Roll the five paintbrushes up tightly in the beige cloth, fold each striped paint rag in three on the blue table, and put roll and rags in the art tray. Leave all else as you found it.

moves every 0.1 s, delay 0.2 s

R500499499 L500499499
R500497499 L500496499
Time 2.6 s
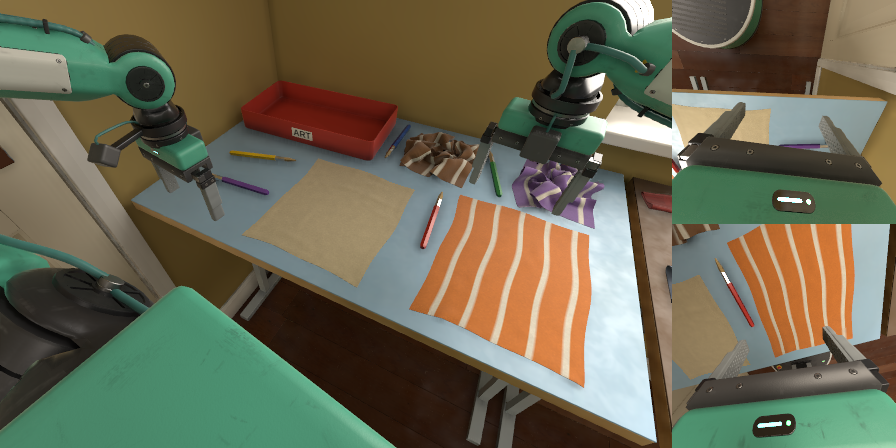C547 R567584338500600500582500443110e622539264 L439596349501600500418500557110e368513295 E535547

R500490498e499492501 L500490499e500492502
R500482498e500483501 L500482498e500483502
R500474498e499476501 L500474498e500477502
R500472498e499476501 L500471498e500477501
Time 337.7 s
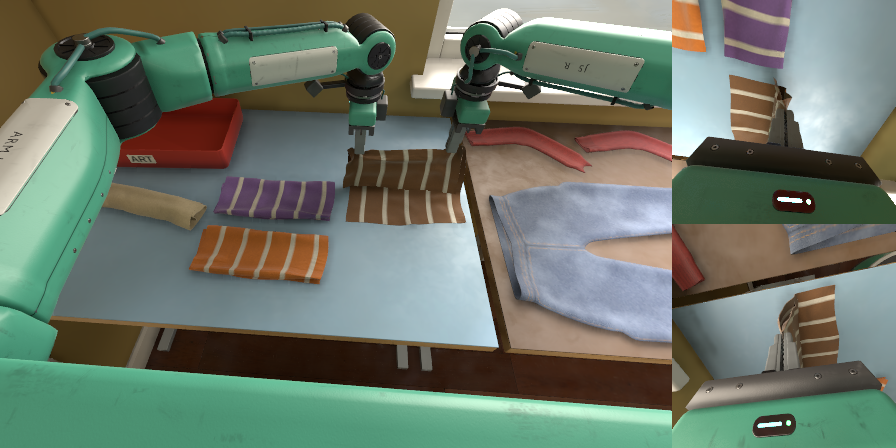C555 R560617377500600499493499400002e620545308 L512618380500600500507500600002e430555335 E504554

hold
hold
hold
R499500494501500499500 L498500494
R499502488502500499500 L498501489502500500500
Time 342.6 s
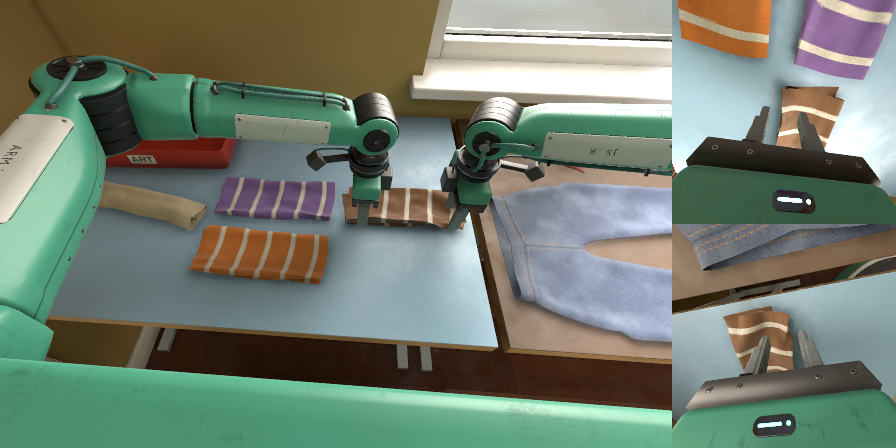C554 R559634347500600500494499400042e633550298 L514633350500600500507500600042e423561334 E504554

R502507512 L511506510
R500510508 L507510507
R500512503 L502513504
R499513499 L499514500
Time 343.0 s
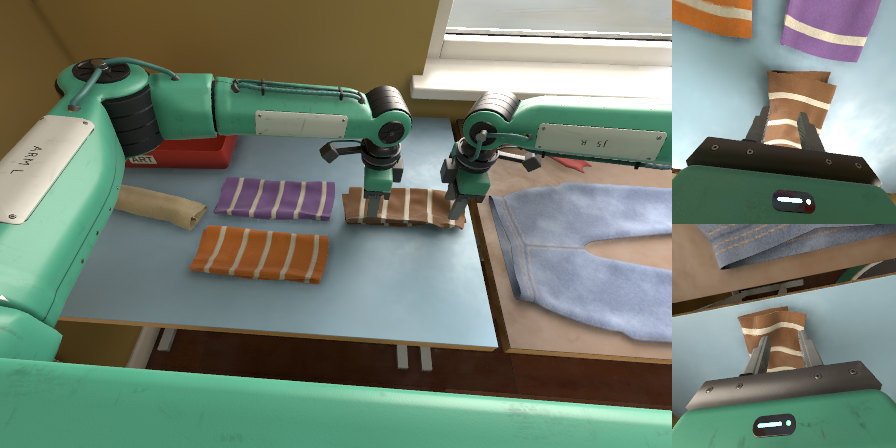C554 R561636353500600499494499400042e630552300 L519635355500600499507501600042e430563335 E504554

R499512497 L499513497
R499510497 L499511496e503504500
R499507497 L499508497
R499504498 L499504498
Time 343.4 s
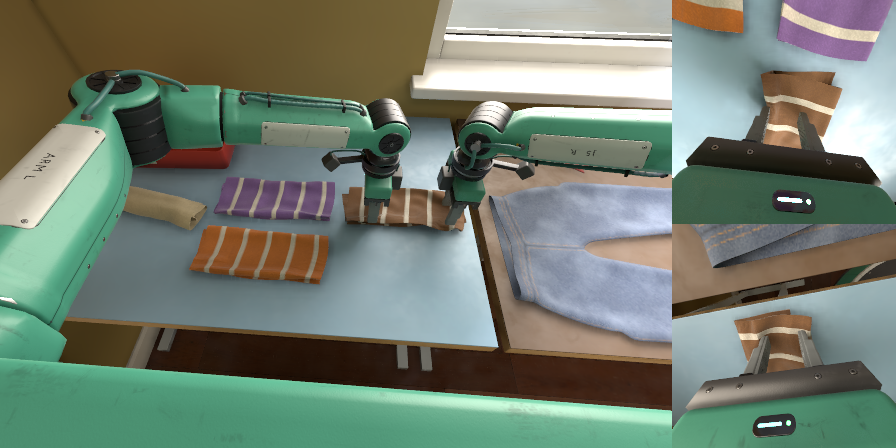C554 R561642352500600499494499400042e630554300 L519641355500600499507501600042e431566334 E504554

R499502498 L499503499
R499502498 L499502499
L499502498
hold
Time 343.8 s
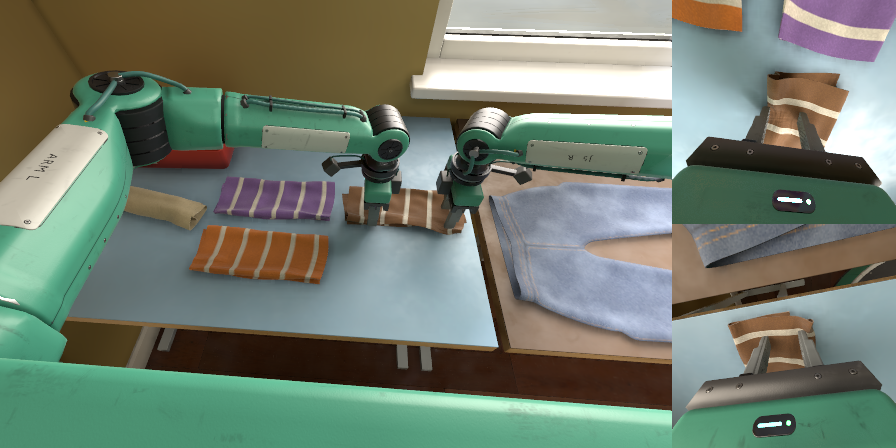C554 R561643352500600500494500400042e630555300 L519642355500600500507500600042e431566334 E504554

hold
hold
R499493499500500500518 L499494499500500500518
R499484499e500490500 L499485499e499499500
R498475499 L497475499e497488501
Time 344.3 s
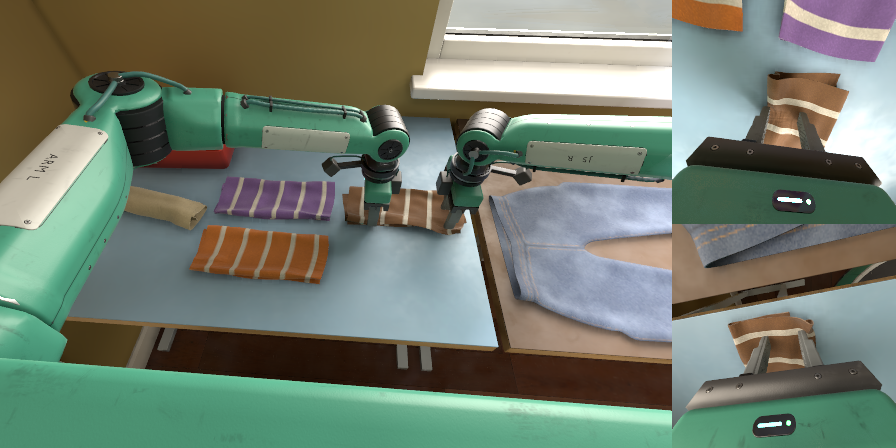C554 R561643352500600500494500400042e630555300 L519642355500600500507500600043e431566335 E504554

R496471499 L494471499e494482501
R491469500 L489469500
R487469501 L484469500
R480471502 L476471500
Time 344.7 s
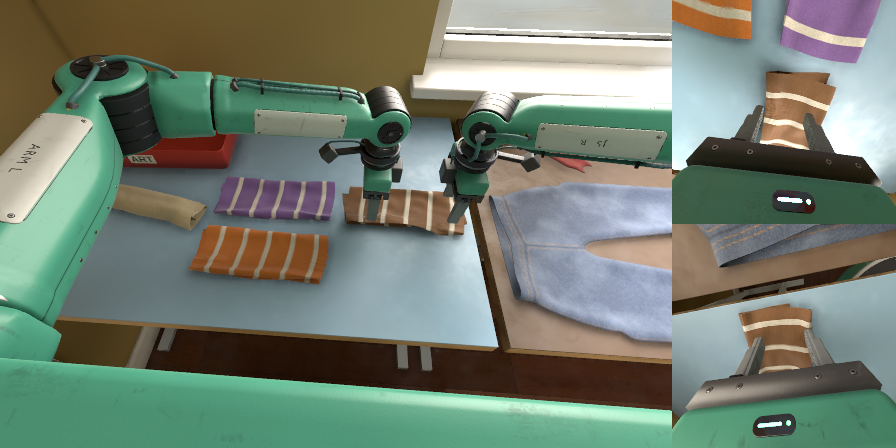C554 R560633352500600500494500400060e631551300 L518632355500600500507500600060e429561335 E504554

R476473503 L472474499
R473478504 L468479500
R471483505 L468484500
R471488505 L468489499e473491493
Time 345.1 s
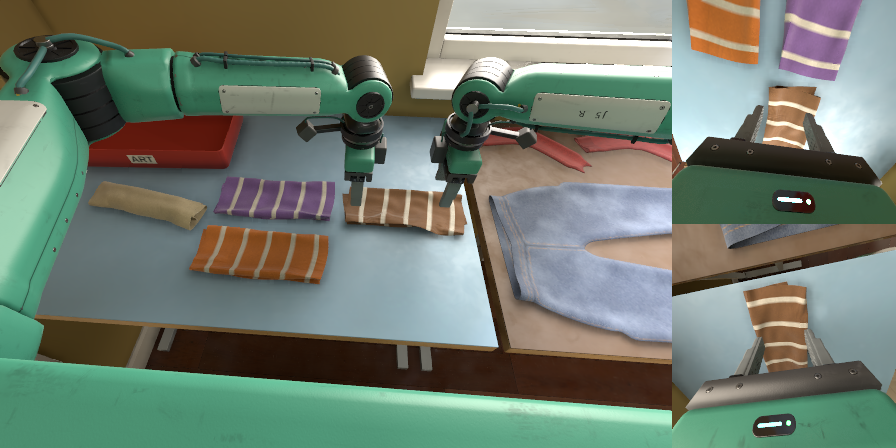C554 R550621354500600500494500400060e625545304 L507620355500600500507500600060e416554333 E504554

R472491505e476494516 L470492499e474494494
R475494505 L474494499e478496493
R479496503 L479496499e482499494
R488498501 L487498499
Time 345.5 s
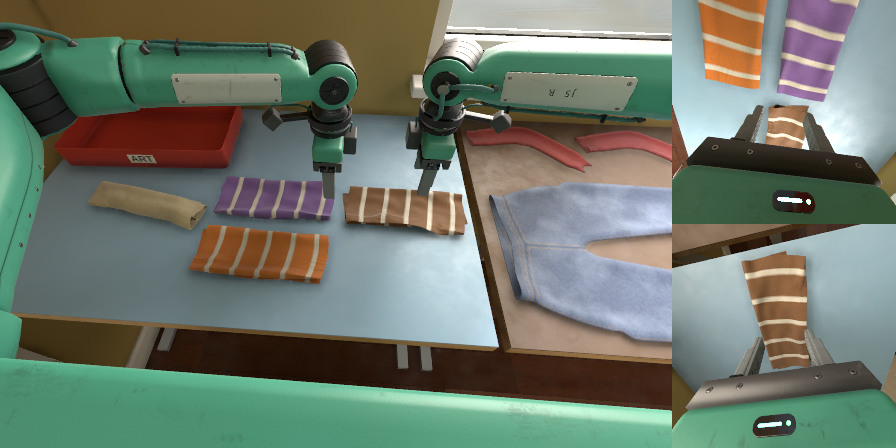C554 R539617356500600500494500400060e617542310 L495616355500600500507500600060e405551330 E504554

hold
hold
hold
hold
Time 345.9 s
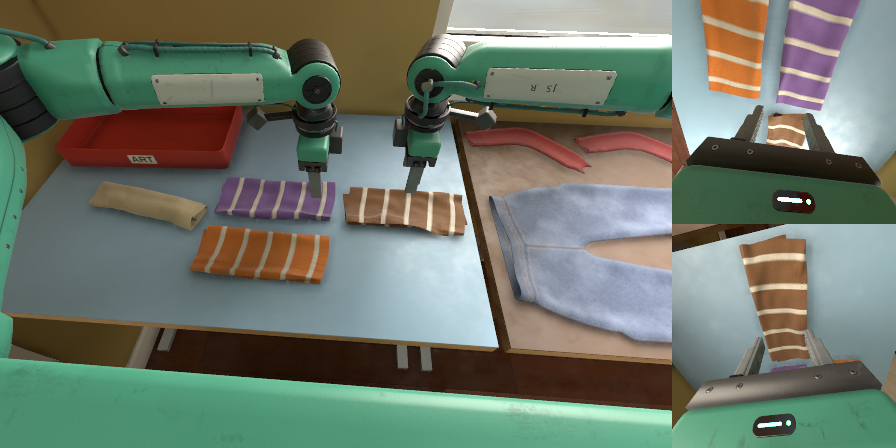C554 R536617357500600500494500400060e614542311 L491616355500600500507500600060e402551329 E504554

hold
L500498499
L501498499
hold
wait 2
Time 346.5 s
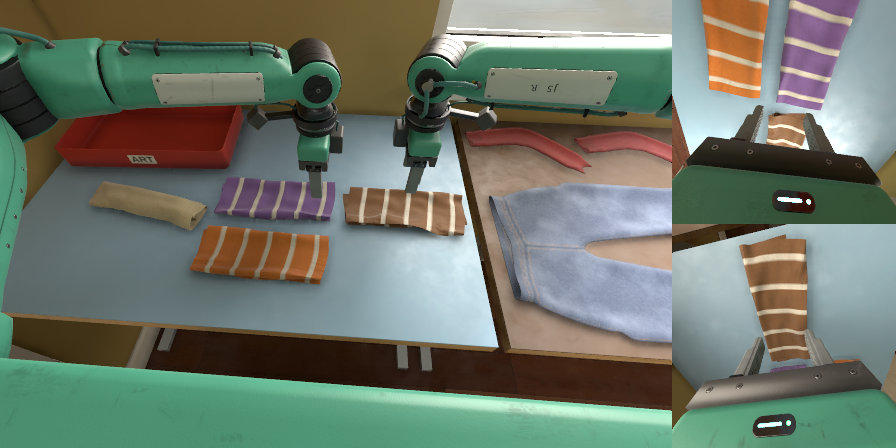C554 R536617357500600500494500400060e614542311 L491616355500600500507500600060e403551329 E504554

B502500504
B507502516
B515504533
B523507549
L497501501 B528508561
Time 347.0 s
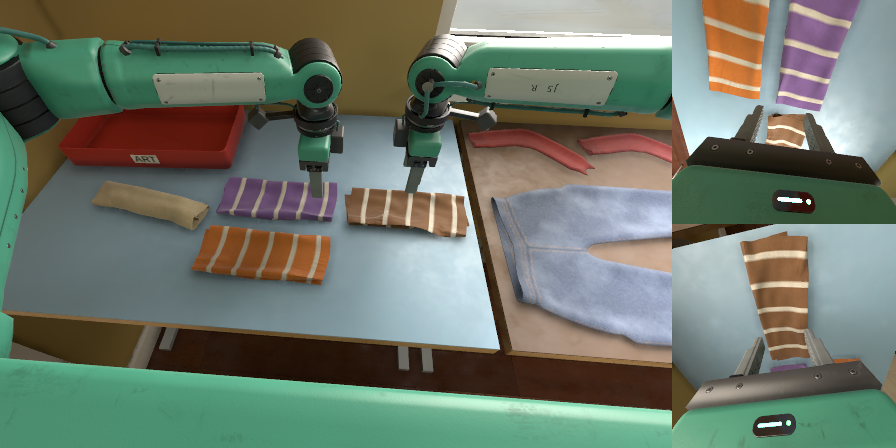C554 R536617357499600500494500400060e614542312 L491616355500600500507500600060e402551330 E504554

B531509568
B531509569
B530509565
B526508557
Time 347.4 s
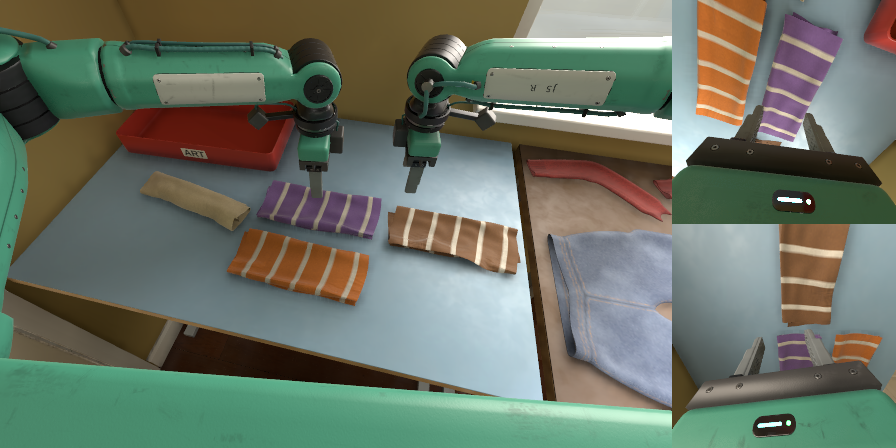C555 R536617357500600499494499400060e614542311 L491616355500600499507501600060e402551328 E504554

B520506544
B511503526
hold
hold
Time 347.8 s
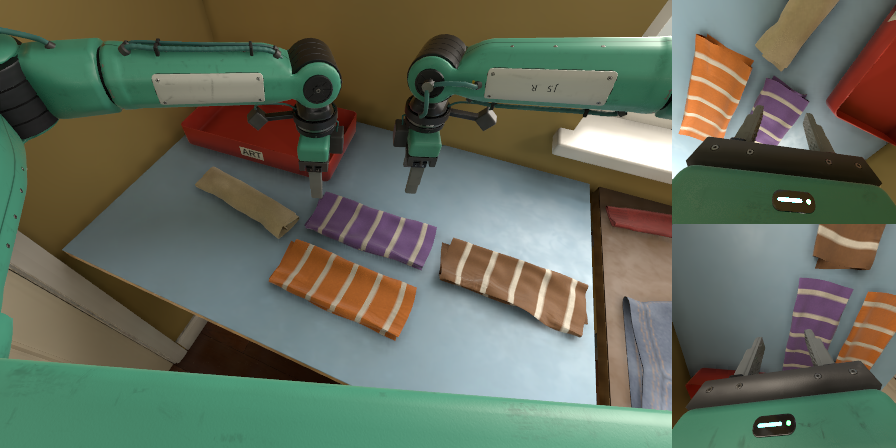C555 R536617356500600499494499400060e614542311 L492616354500600499507501600060e402551327 E504554

hold
hold
hold
R499500500
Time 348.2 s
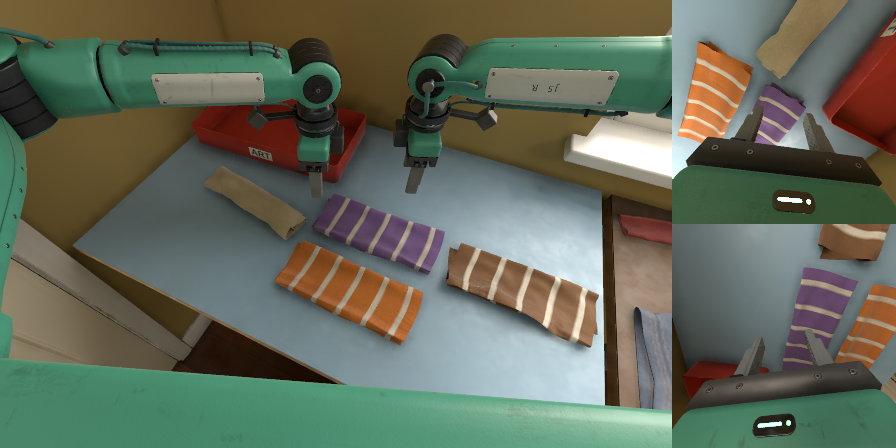C554 R536617357500600500494500400060e614542312 L491616355500600500507500600060e402551329 E504554

hold
hold
hold
hold
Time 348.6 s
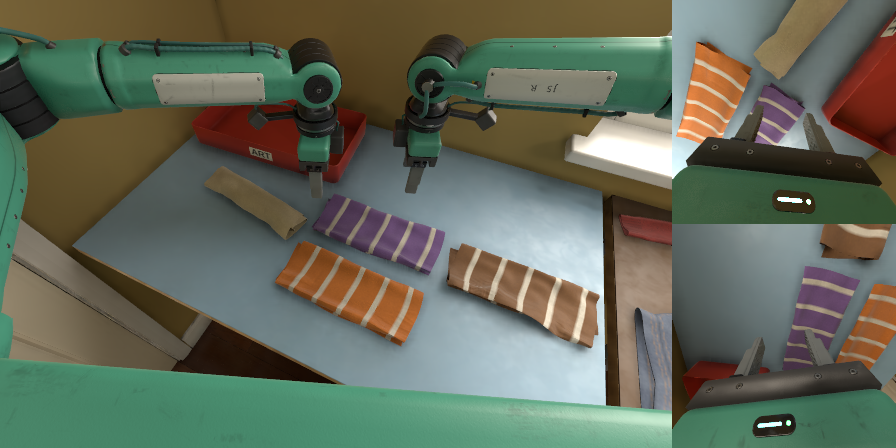C554 R536617357500600500494500400060e614542311 L492616355500600500507500600060e403551329 E504554

R495499499501503502500 L496499500500503500500
R490498499501506503500 L493498501500505499500
R485498500501507504500 L489498503500506499500
R482498500502507504500 L487498504500506499500
